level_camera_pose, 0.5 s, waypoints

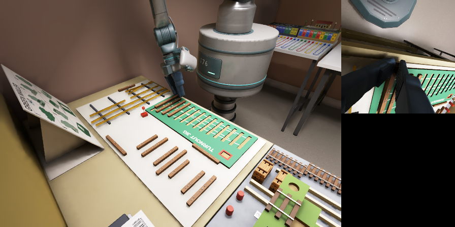R 35 420 699, 25 92 -30, 63 -39 -68, 8. Base. Camera 1126, -1 60 80, 100 2 0
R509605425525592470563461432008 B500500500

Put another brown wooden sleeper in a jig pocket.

R506597423525592471563462432008
